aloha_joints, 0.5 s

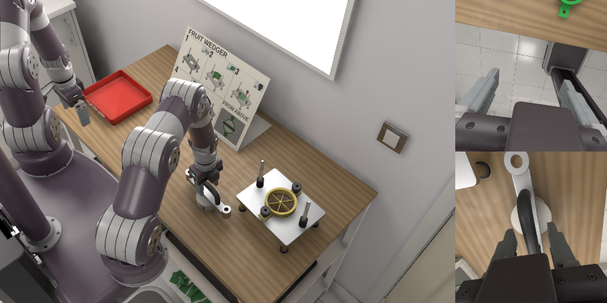R joints -27 54 26 84 0 14 121, 416 -7 992, 1 0 -100, -100 7 -1, 48. L joints 50 12 31 122 0 14 -49, 239 399 1154, 0 1 -100, 0 -100 -1, 94. Torso joints 961. Base. Camera -82 -601 2129, 44 45 -78, 71 -70 0
[0.866, 0.217, 0.538, 2.124, -0.007, 0.252, -0.860, 1.00, -0.471, 0.951, 0.454, 1.474, -0.003, 0.251, 2.117, 0.52, 0.961, 0.000, 0.000, 0.000]

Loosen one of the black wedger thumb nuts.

[0.864, 0.216, 0.538, 2.125, -0.008, 0.253, -0.857, 1.00, -0.395, 0.780, 0.435, 1.581, -0.011, 0.336, 2.221, 0.52, 0.961, 0.000, 0.000, 0.000]
